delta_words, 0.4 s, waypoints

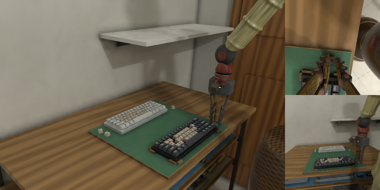R 328 473 933, 0 100 0, 83 0 -55, 14. Camera 512, 1 37 93, 100 -2 0

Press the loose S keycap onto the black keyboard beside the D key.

R left 4 up 23 near 5 ccw 2 close 4
